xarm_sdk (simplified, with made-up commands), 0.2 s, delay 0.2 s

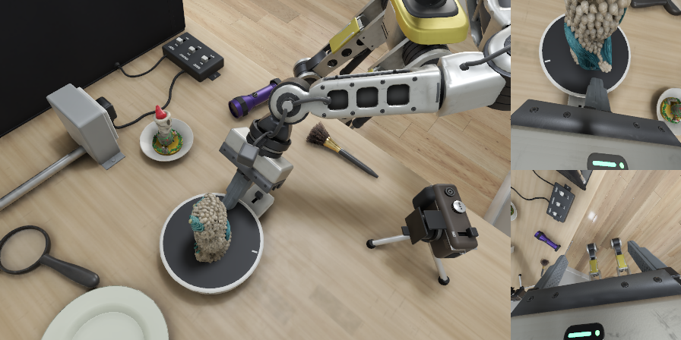R 431 12 346, 0 0 -100, 0 -100 0, 110. L 460 570 61, 44 40 -80, 67 -74 -1, 0. Camera 474 828 604, -10 -51 -86, -100 6 8
right.set_servo_cartesian([430.7, 11.7, 346.3, -180.0, -0.1, 0.0])
right.set_gripper_position(850)
left.set_servo_cartesian([459.7, 570.4, 60.6, -179.5, -36.5, 42.0])
left.set_gripper_position(0)

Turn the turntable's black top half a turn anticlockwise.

right.set_servo_cartesian([431.3, 12.6, 346.0, -180.0, 0.0, 0.0])
left.set_servo_cartesian([506.0, 562.1, 55.7, -179.7, -36.1, 52.2])
left.set_gripper_position(1)
